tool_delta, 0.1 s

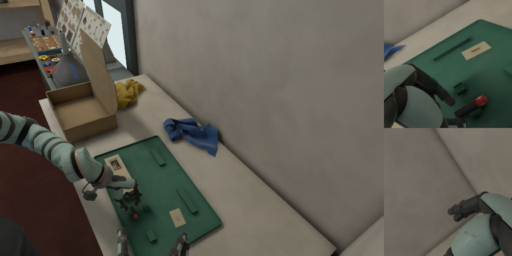R -35 388 182, 6 15 99, 100 1 -6, 81, tips 13 -10 103, 18 89 104, 3 90 105. L -134 649 398, 18 94 -29, -85 0 -53, 11, tips 12 -23 104, 13 -55 105, 5 -37 62. Base. Camera 678, 5 64 76, 100 -7 0

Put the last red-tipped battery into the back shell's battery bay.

R500500500 L498500507500500500501t500500500i500500500m500500500 B500500500
